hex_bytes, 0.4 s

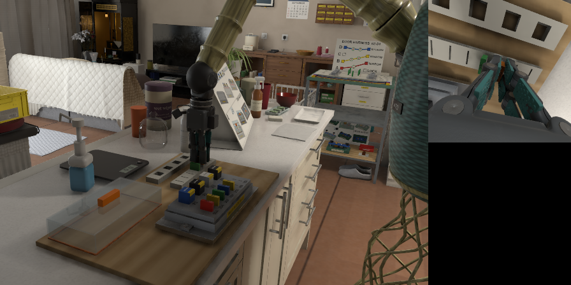R -24 412 1080, 1 100 0, 42 0 91, 8. Base. Camera 472, 1 32 95, 100 -4 0

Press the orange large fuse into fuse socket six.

6BA6FE4DB800800800FFF800800800
